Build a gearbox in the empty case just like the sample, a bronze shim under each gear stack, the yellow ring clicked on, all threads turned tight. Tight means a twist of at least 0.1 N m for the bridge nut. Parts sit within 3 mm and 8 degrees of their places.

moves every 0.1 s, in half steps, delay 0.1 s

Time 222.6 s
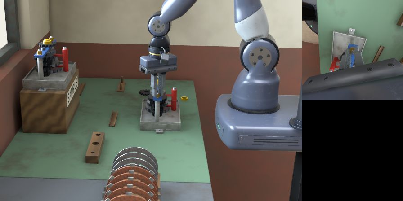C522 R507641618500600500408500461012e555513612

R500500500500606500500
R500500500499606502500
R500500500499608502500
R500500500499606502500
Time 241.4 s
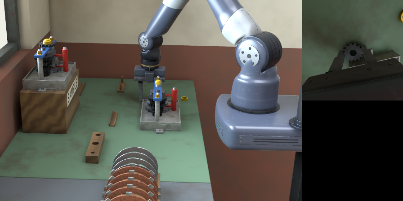C522 R500667675500600500600500498051e533534648

R500432500
R503432500
R503432500
R501434498
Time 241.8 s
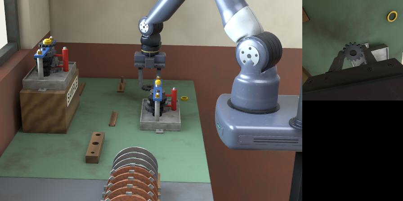C522 R500653675500600500600500498051e540526642

R501434498
R502434494
R510438470
R517446440
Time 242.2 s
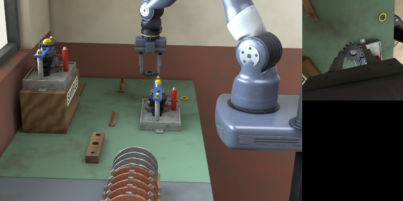C522 R500638674500600500600500498051e547520636

R522462417
R525476406
R526494409
R523510420
